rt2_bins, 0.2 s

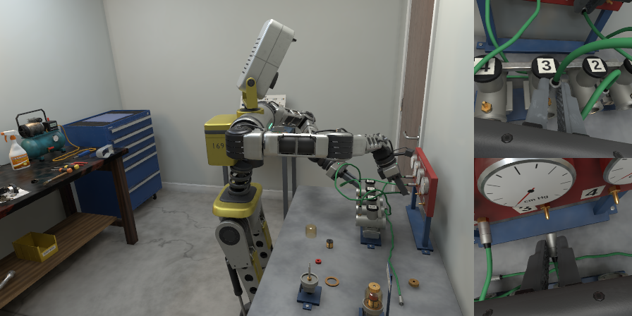R 595 21 169, 50 -4 -86, -8 -100 0, 11. L 442 118 152, 81 -32 -50, -37 -93 0, 11. Base. Camera 306 -1204 725, -25 91 -32, 97 24 -7

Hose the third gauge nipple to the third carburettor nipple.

0 131 128 128 128 129 128 254 128 128 125 128 128 128 254 128 128 128
